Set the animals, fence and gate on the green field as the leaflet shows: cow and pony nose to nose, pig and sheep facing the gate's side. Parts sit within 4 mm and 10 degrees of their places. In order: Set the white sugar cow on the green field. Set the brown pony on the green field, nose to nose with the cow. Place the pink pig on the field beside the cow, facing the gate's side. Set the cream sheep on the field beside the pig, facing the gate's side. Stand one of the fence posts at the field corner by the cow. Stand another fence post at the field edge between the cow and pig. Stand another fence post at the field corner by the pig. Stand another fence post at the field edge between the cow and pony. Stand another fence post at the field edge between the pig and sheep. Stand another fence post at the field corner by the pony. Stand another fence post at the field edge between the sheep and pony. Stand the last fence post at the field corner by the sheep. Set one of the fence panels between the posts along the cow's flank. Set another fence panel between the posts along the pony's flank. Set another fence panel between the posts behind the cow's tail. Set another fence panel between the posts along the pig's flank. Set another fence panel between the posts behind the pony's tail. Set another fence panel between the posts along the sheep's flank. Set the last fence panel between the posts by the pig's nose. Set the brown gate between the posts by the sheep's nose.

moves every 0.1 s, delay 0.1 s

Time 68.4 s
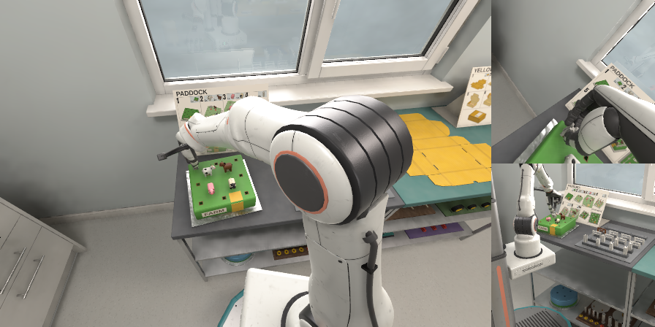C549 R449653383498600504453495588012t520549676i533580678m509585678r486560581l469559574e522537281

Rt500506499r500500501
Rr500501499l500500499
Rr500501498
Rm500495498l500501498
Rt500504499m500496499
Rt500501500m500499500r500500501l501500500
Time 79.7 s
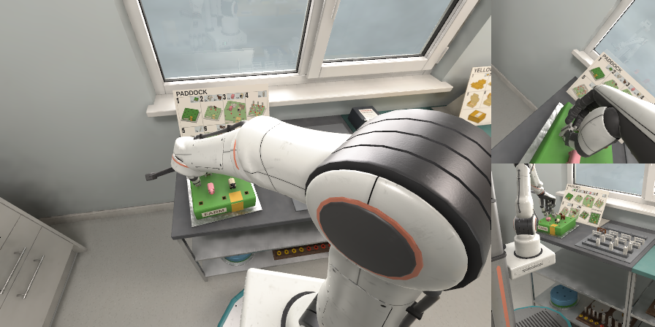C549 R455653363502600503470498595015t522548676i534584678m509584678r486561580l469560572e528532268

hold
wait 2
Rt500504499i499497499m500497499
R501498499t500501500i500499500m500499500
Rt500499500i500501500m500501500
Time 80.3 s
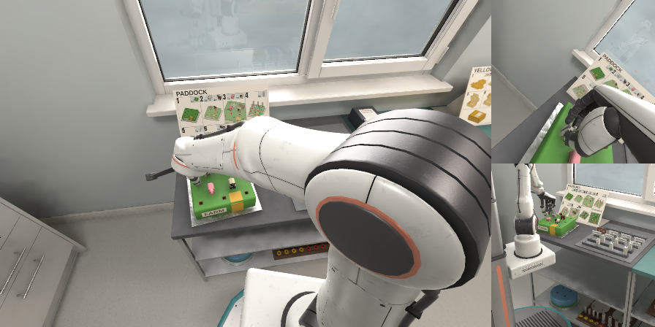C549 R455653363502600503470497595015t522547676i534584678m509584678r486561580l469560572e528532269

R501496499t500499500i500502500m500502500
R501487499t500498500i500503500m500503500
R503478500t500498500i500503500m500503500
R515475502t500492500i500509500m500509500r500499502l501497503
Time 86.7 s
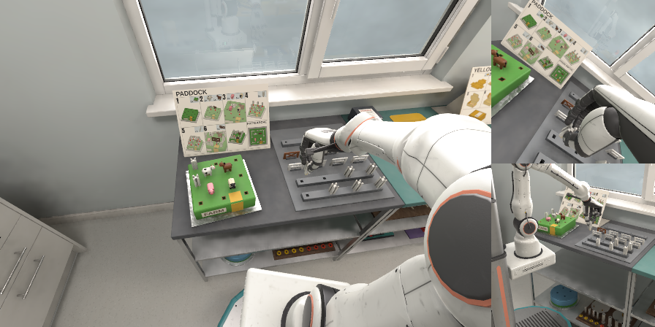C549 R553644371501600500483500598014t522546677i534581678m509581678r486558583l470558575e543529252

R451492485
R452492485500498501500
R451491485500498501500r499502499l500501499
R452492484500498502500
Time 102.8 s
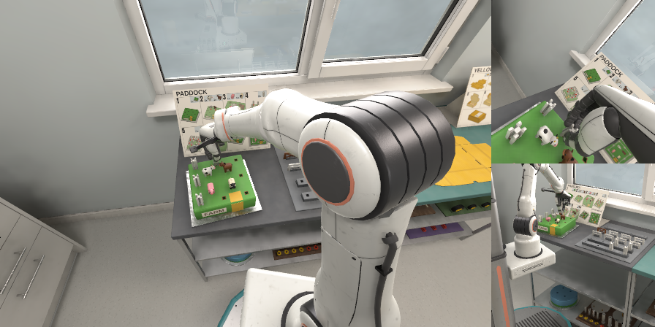C549 R469653388500600503450498586011t521547677i534577678m509582678r485561580l469559572e529535281

Rt499505499m500496498
R501498499t500502500m500499500
Rt500499500i500501500m500501500
R500495499t500499500i500502500m500501500
R500487499t500498500i500503500m500502500
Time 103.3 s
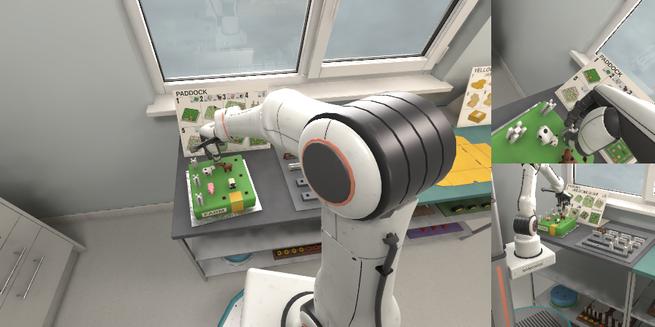C549 R469653388500600503450498586013t521546677i534577678m509583678r485561580l469559572e529535281

R503478499t500497500i500503500m500502500
R515474499t500495500i500507500m500505500r500499502l500499502
R529476498t500490500i500514500m500510500l500500504
R543486498500501500500t500486500i500519500m500515500r500497508l500499505
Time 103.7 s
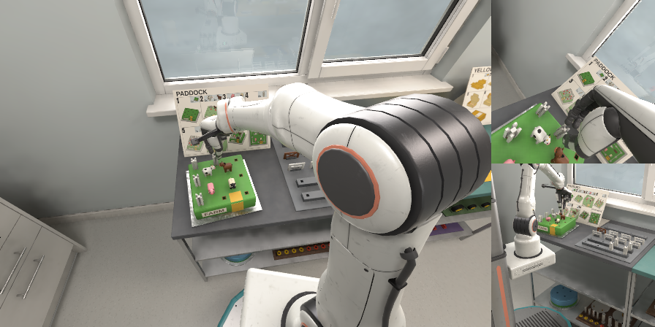C549 R475643388500600503450497586026t521540677i534586678m509589678r485560581l468559574e533533275

R551498498499503500500t500490500i500516500m500512500r500498506l502497508
R553504498499504500500t500496500r500499504
R554505497499504499500i500503500r500500503l501499503
R554505497499504499500r500500503l500500503
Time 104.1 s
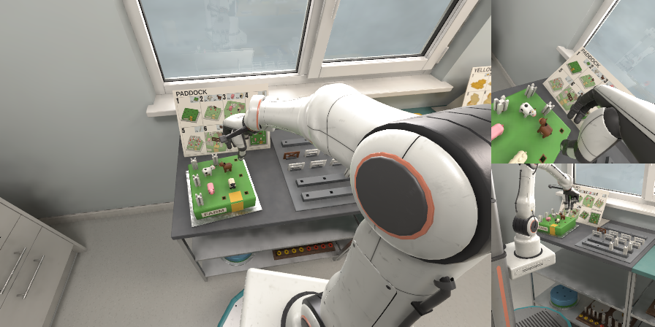C549 R497643387499600503454497589049t521531677i534601678m509601678r486558588l470556582e539531270

R554506497499505499500
R554505498499505499500r500500503
R555505498499505499500r500500503
R555506497499505499500
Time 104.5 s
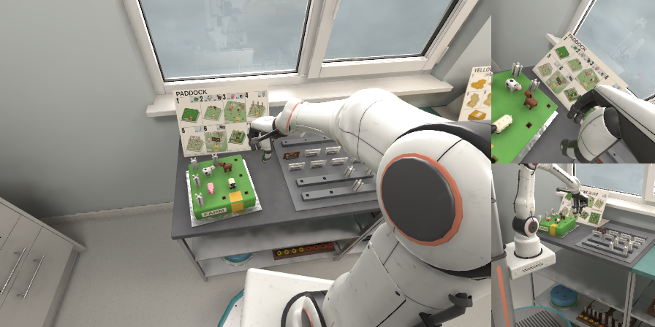C549 R518645387499600502460498592049t521531677i534601678m509601678r486558591l469556584e542531268

R554506497499506499500r500499502
R553505497500506499500l501499501
R553506497499505499500
R554506497499505498500
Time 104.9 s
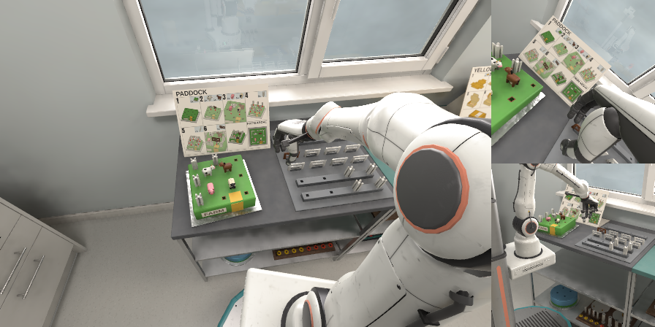C549 R544648386499600502468498595049t521531677i534601678m509601678r486557594l470555585e546531268

R554506498499505498500
R553506497499505499500
R554506497499505499500
R554505498500505499500
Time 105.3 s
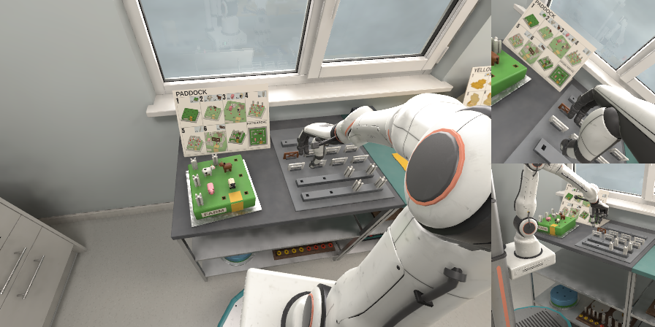C549 R564650385499600501475499597049t521531677i534601678m509601678r486557594l470555585e549531270

R553505498499505499500
R552505498499505499500
R552505497500505499500
R551506497500504499500
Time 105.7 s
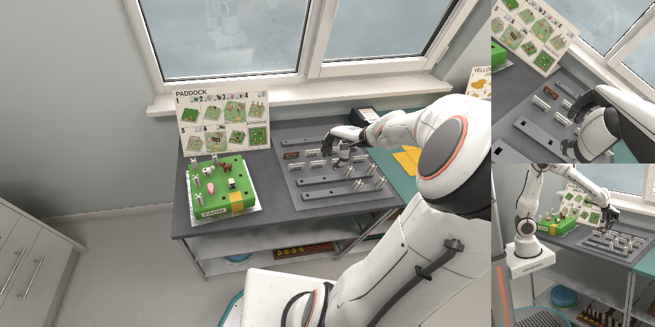C549 R591653384499600500483499598049t521531677i534601678m509601678r486557594l470555585e558534277

R548507497
R537508498
R525507498500501499500
R512504499
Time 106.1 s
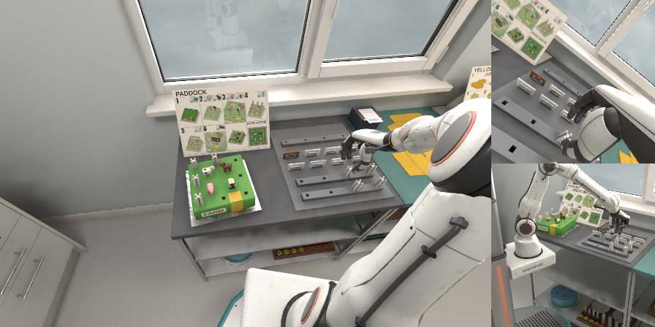C549 R607657383499600500485500599049t521531677i534601678m509601678r486557594l470555585e565537282

hold
hold
hold
hold
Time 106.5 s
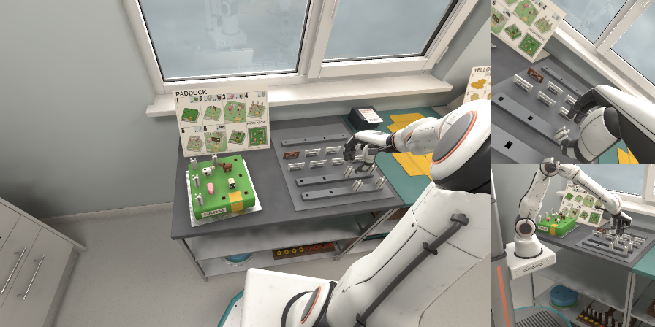C549 R608657383500600500485500599049t521531677i534601678m509601678r486557594l470555585e566538282

hold
R498499499
hold
hold
hold
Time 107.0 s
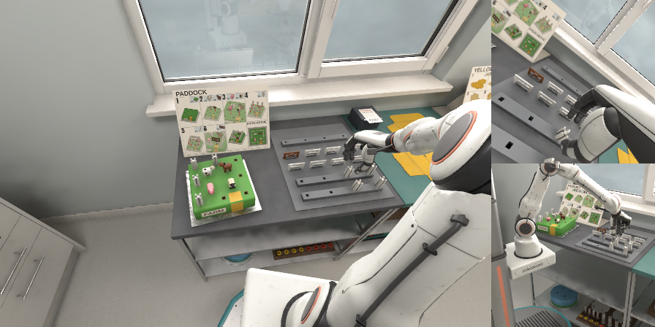C549 R608657383500600500485500599049t521531677i534601678m509601678r486557594l470555585e565537282

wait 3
R499508500t500507500i500496500m500495500
R499517501
R500520501499500500500t500506500i500495500m500495500
R500517500t500505500i500496500m500495500
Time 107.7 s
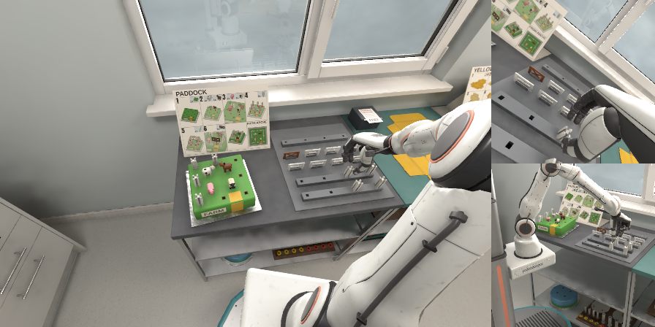C549 R608661384500600500485500599040t521536677i534598678m509597678r486557594l470555585e566538284

R500509499t500505500i500496500m500495500
Rt500505500i500495500m500495500
Rt500505500i500495500m500495500
R499499499t500505500i500495500m500495500
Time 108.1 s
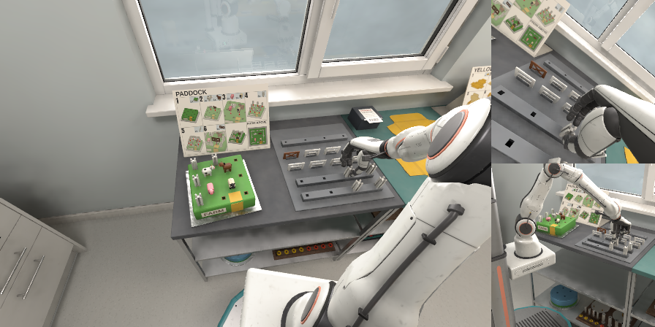C549 R608666384500600499485501599027t521543677i534592678m509591678r486557594l470555585e568540286

Rt500506500i500495500m500495500
Rt500506500i500495500m500494500
Rt500506500i500495500m500494500
Rt500500499i500495500m500500499
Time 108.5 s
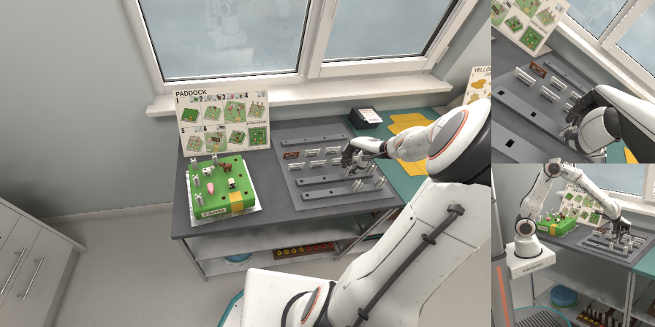C549 R608666384500600499485501599017t521548677i534587678m509586678r486557594l470555585e568540286

R500498499t500505499i500499500m500498499
R500491499t500509497i499499499m500496498r500501498l500501498
R499482499t501513496i499498498m500494498r500500496l501500496
R493472497t501510497i499497499r500500496l501501496
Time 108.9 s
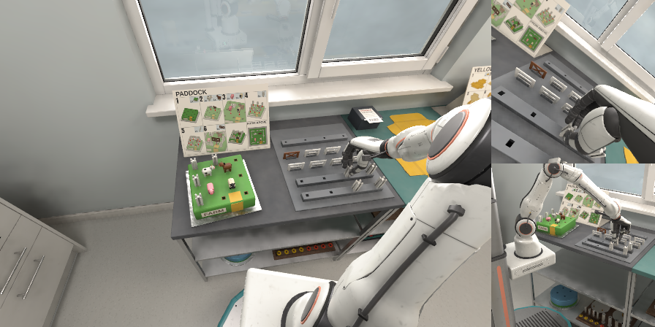C549 R608664384500600499485501599016t521548677i534585678m509585678r486557594l470555585e567539285

R485467495t500508498r500500496l501501496
R470471491500499500500t500508498i499496499r500500496l501501496
R456479487500498500500t500510498i499495499m499494498r500501496
R450485485500498500500t500511497r500501496l500501497
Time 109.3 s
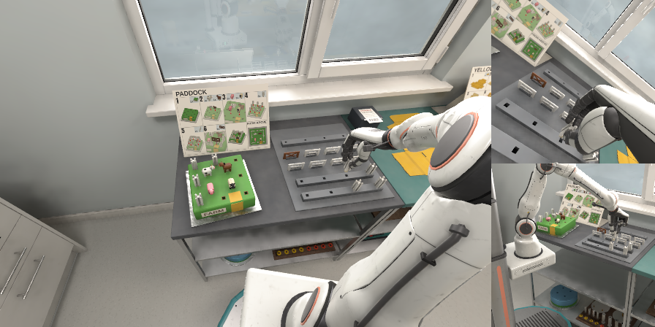C549 R598651381500600500484500599015t522549677i533586678m509585678r486557587l470557579e557533274

R449486485500498500500t500512497r500501496l500501497
R448487485500497501500i499495498r500501496l500501497
R449487485500496501500r500501496l500501497
R450488485499496501500m500494497l500501497
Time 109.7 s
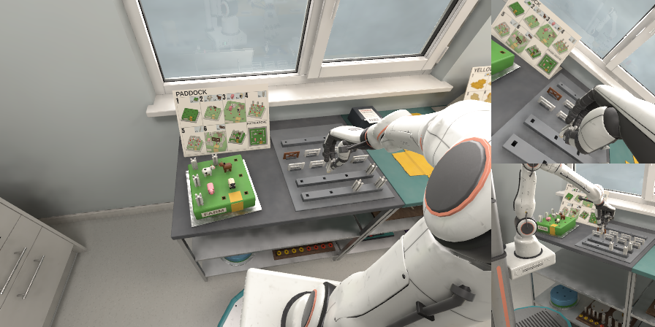C549 R579646376501600501482499598014t522550677i533586678m509585679r486558583l469558575e549530264

R450488485499496501500r499502498l500501498
R449488486500497501500
R449487485500497501500
R450487485500496501500r500502499
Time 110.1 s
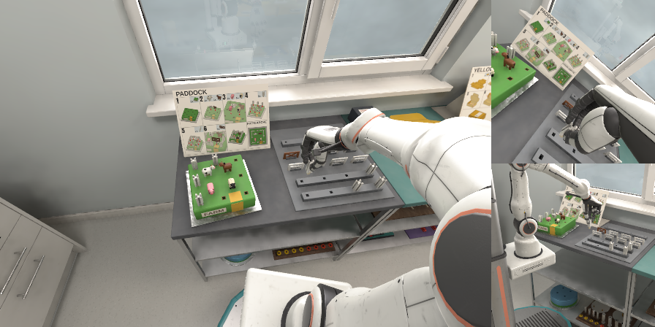C549 R556641369501600501477499597014t522550677i533585678m509585678r486560580l469559572e542529250

R449487486500496502500
R449487486500496502500
R449487486
R449487485500497501500
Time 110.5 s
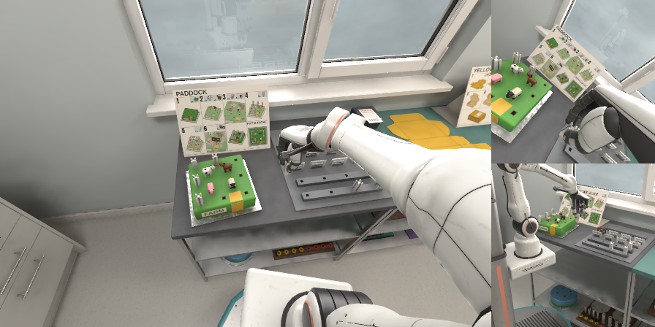C549 R531634362501600502471499596014t522550677i533585678m509585678r486561579l469559572e544531234

R449488485500496501500
R449488486499496502500
R449487486499496502500
R448487485500496502500t499511497
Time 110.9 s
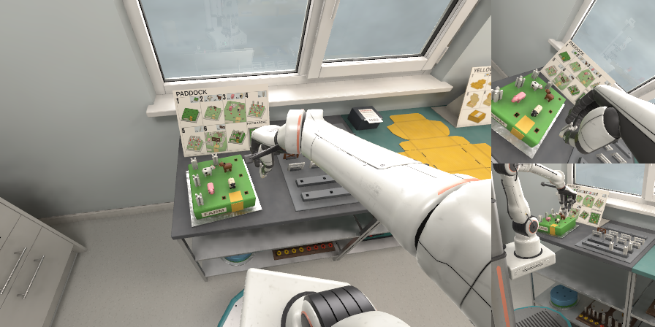C549 R512630357502600502467499595014t522550677i533585678m509585678r486561579l469559572e548532231

R449491485500496502500
R451503486
R455517488499497501500
R468533491
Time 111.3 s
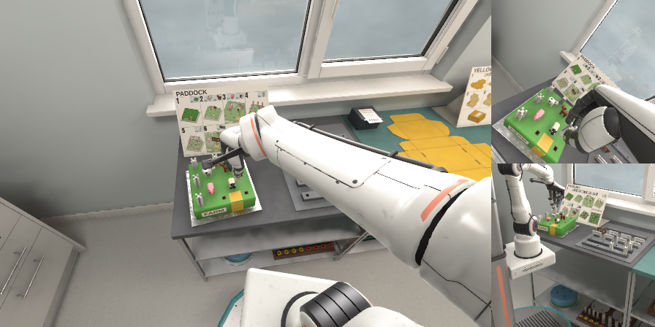C549 R488628350501600503463498593014t521550677i533585678m509585678r486561579l469559572e553531237

R482542494500498502500
R492538497
R498526499
R500513499
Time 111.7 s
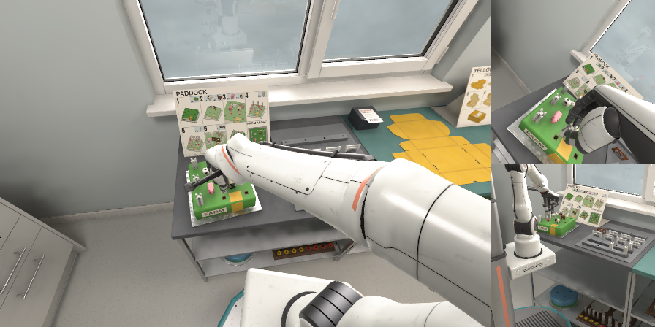C549 R480644348501600502460498592014t521550677i533585678m509585678r486561579l469559572e549530245

hold
hold
Rt499508498i500497499m500496499
hold
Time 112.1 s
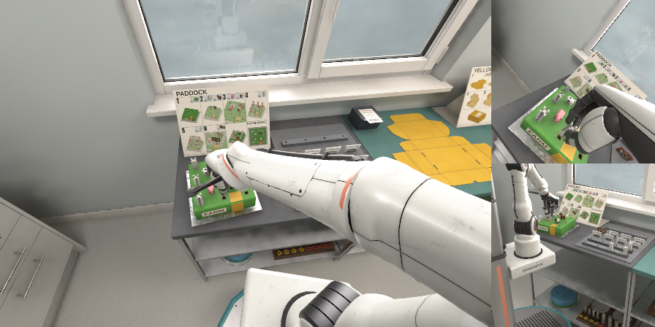C549 R480646348500600503460498592014t521550677i533585678m509585678r486561579l469559572e549530245

hold
R502500500
R503500501
hold
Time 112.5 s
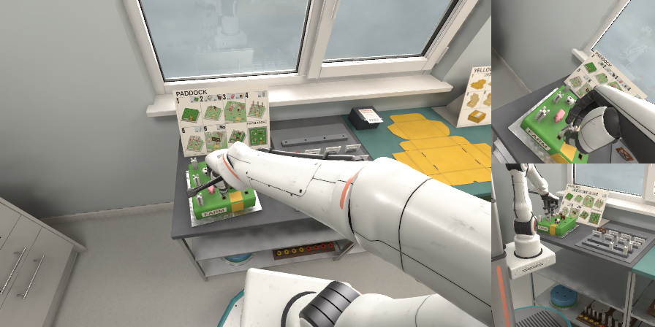C549 R480646348500600503460498592015t521549677i534585678m509585679r486561579l469559572e549530245

hold
hold
hold
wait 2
R501502498500503499500
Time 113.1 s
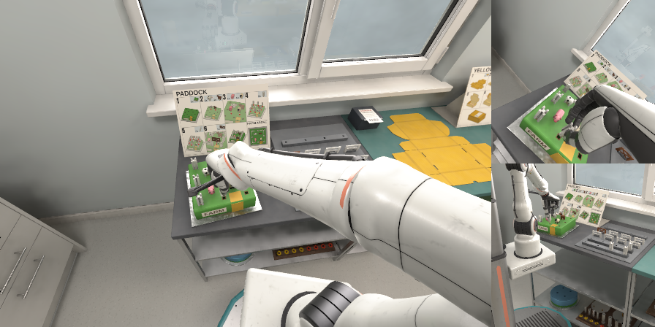C549 R481646348500600503460498592015t521549677i534585678m509585679r486561579l469559572e549530245

R500504498501505498500
R500505499501504498500
R501505500t500510497i499496499m499494498
R501505500t500509497i499497499
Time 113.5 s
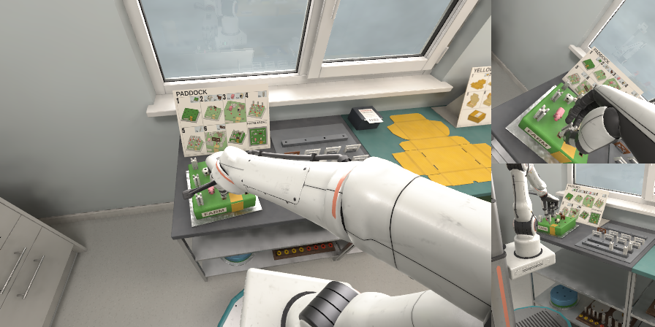C549 R481649348503600503466498594014t521549677i534585678m509585679r486561579l469559572e548529247

R501506499t500508497
R501508499m500495498
R501509499
R501507499
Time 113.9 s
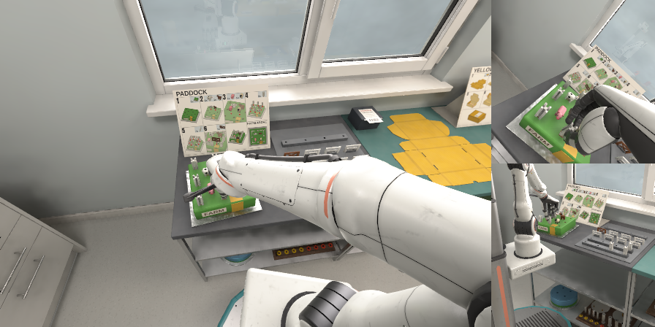C549 R481652348503600503465498594014t521549677i533585678m509584678r486561579l469559572e546529248

R501504500
R501502500
hold
R501500499
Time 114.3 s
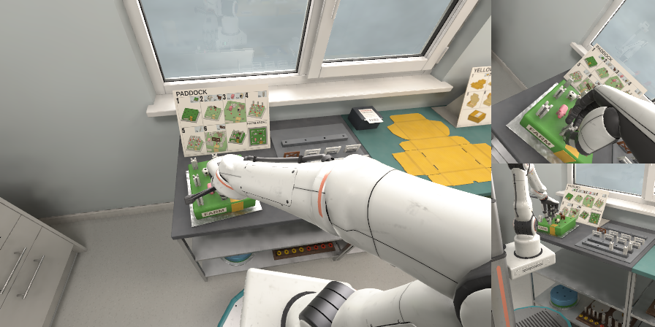C549 R481653348503600503465498594014t521549677i533585678m509584678r486561579l469559572e546529249

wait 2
Rt500504499i500499500m500498499
R501499499t500499500i500499500m500499500
R501498499i500501500m500501500
R501496500t500498500i500502500m500502500
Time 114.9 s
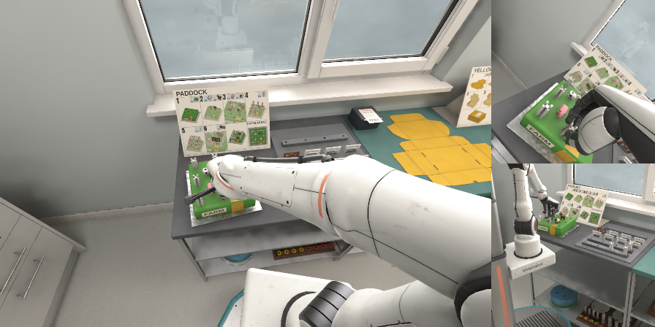C549 R481653348503600503465498594016t521548677i534585678m509585679r486561579l469559572e546529249

R501487500t500498500i500503500m500503500
R503478501t500497500i500503500m500503500
R515474502t500492500i500508500m500508500r500497504l501498504
R531477504t500487500i500514500m500512499r500496505l500498504
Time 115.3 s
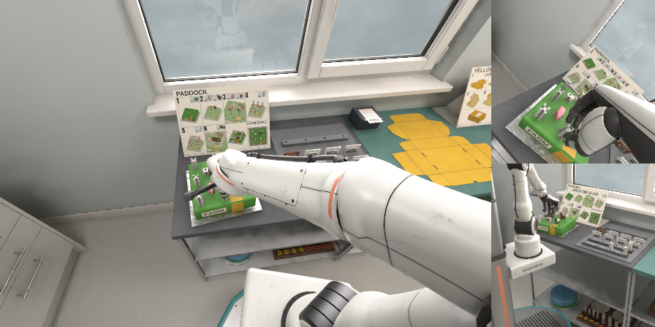C549 R482647348503600504465498594022t521545677i534589678m509589679r486561580l469559572e550530244

R544488506500501500500t500488500m500512499r500499507l501498508
R552499507500502500500i500506500r500499505l501499506
R555505508499502500500
R556506508499503499500r500500503l500500502
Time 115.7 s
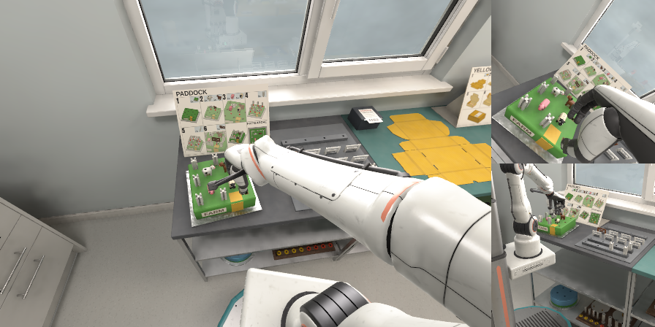C549 R498643350502600503467497594047t521533677i534602678m509601678r486558587l469556580e551531236

R557506508500503499500r500500503l500500503
R556506508500503499500r500500503
R557506508500503499500r500500503
R556507508499503498500r500500503l501499501
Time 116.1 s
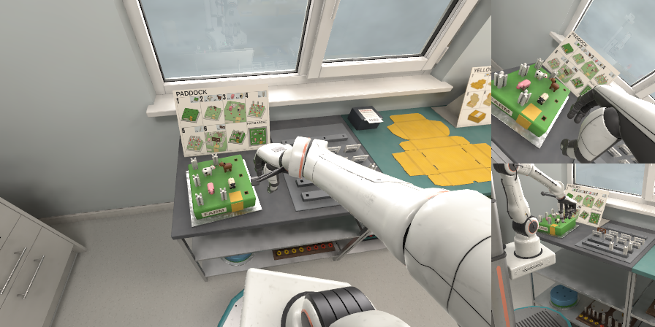C549 R524645354500600503471498596049t521532677i534601678m509602678r486558591l469556584e544531233

R557508508499504498500
R556508508499504498500r500499501
R556508507499503498500
R555507507499503499500
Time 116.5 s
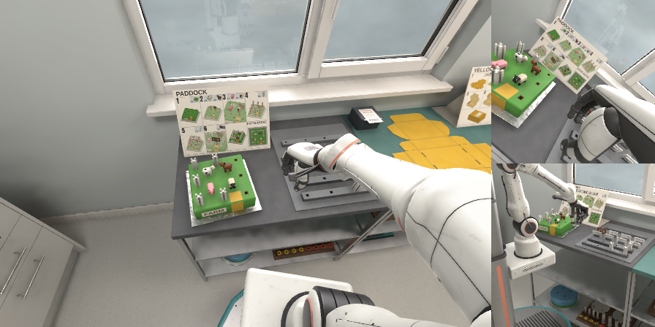C549 R545647357500600502475498597049t521532677i534601678m509602678r486557593l470555584e541530239

R555507507499503499500
R555507507499503499500
R554507507499503499500
R554507507499503498500
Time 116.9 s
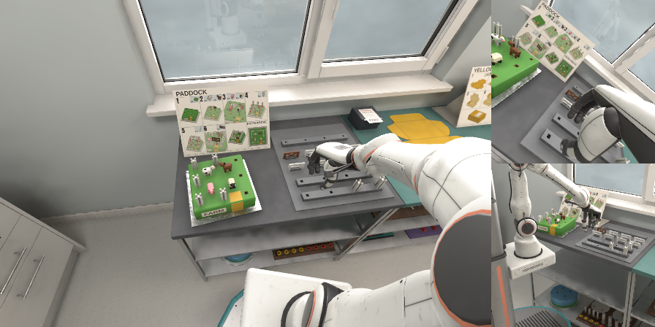C549 R569650361499600501479499598049t521532677i534601678m509602678r486557593l470555584e543529252

R553507507499503499500
R553506507499503499500
R553507507
R549508506500502499500
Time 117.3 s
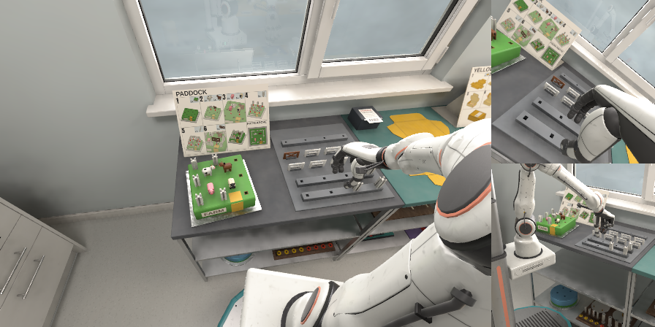C549 R595653364499600500483500599049t521532677i534601678m509602678r486557593l470555584e555531267

R538509504
R525508503
R512504502
R503501500
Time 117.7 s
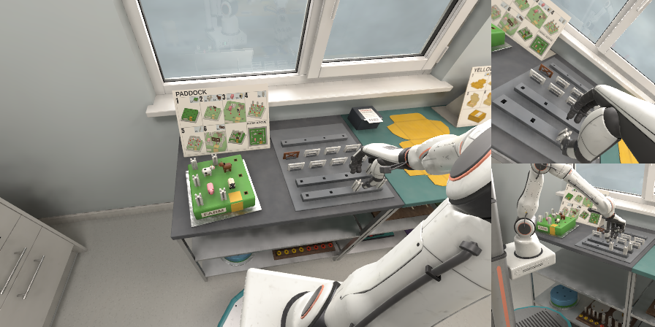C549 R610657366499600500485500599049t521532677i534601678m509602678r486557593l470555584e563534273

hold
hold
hold
hold
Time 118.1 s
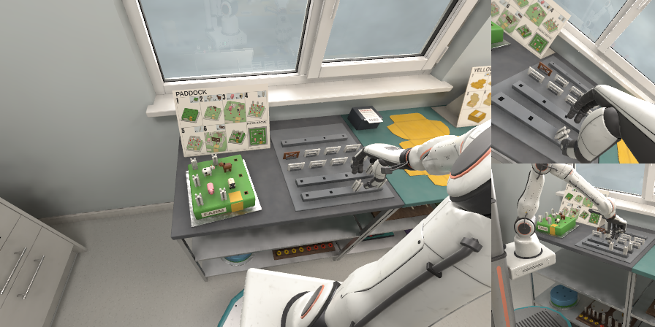C549 R611657366500600500485500599049t521532677i534601678m509602678r486557593l470555584e563534273

R499499499
R498499499
hold
hold
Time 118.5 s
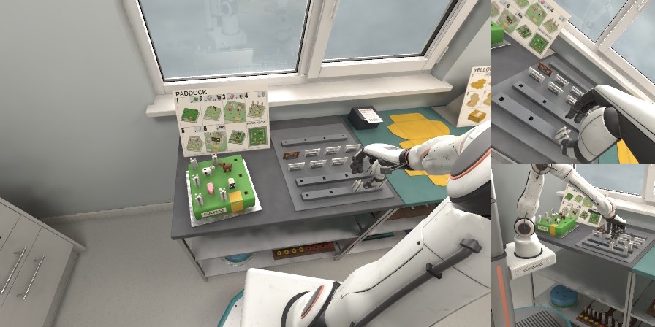C549 R610657366500600500485500599049t521532677i534601678m509602678r486557593l470555584e562534273

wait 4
R500507500t500506500i500496500m500495500
R501516501
R501520501t500506500i500496500
R500517500t500505500i500496500m500495500
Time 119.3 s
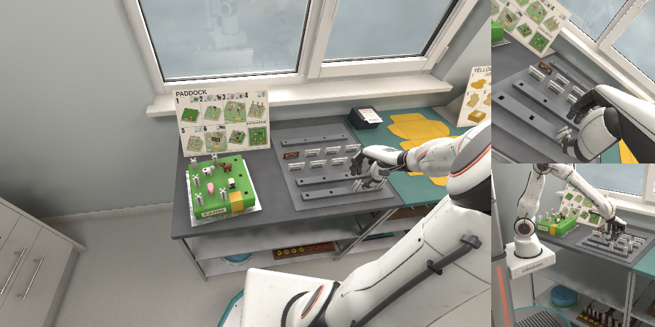C549 R610661367500600500485500599041t521536677i534598678m509598678r486557593l470555584e564535275

R499509499500500499500t500504500i500496500
Rt500505500i500496500m500495500
Rt500505500i500496500m500495500
Rt500505500i500496500m500495500
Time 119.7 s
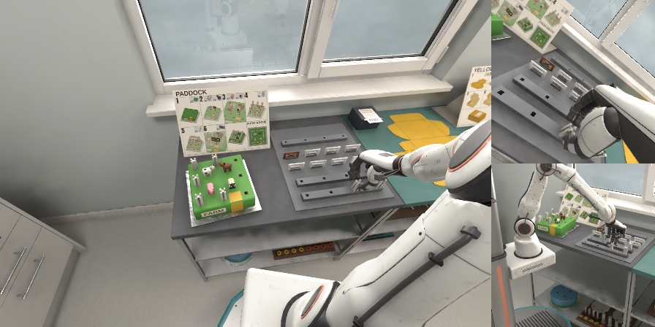C549 R611665367500600500485500599029t521542677i534593678m509592678r486557593l470555584e566536277

Rt500505500i500496500m500495500
Rt500505500i500496500m500495500
Rt500505500i500496500m500495500
Rt500500499i500495500m500499500
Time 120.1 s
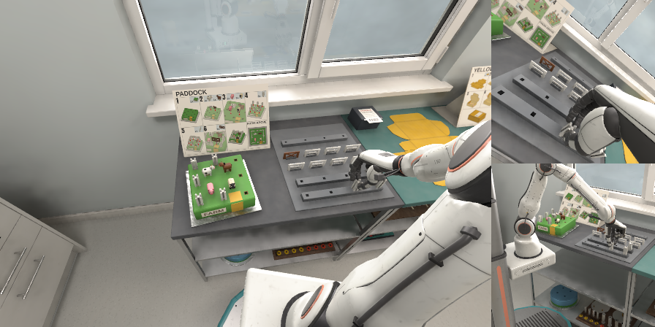C549 R610665367500600500485500599018t522548677i534588678m509586678r486557593l470555584e566536277

R500499499t500500499i500495500m500501500
R500492499t500504499i500500499m500498499
R499483500t500509498i500500499m500496499r500500499l500500499
R493473501t501513497i499498499m500494498r500500496l501500496
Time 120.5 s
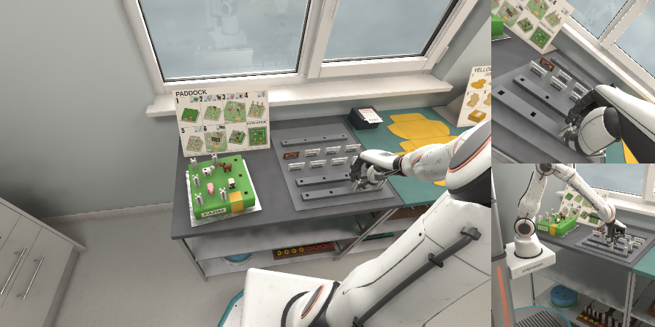C549 R610664366500600500485500599017t521547677i534585678m509586678r486557593l470555584e565535276

R485469503i499496499
R469475506500499500500i499495499r500500496l501501496
R456486510500498500500r500500496l501501496
R449493512500498500500r500500496
